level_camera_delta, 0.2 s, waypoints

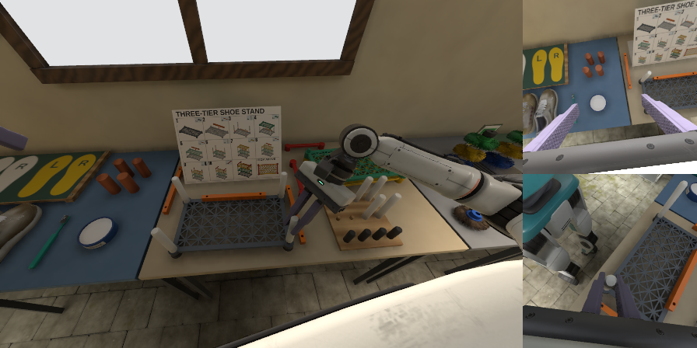R 82 432 216, -42 86 -27, -55 0 84, 21. L -461 165 220, -4 91 42, 100 0 8, 128. Base. Head -15 47. Camera 584, 0 73 68, 100 0 0

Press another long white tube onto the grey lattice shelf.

R501500500500500500479 L500500500 B500500500
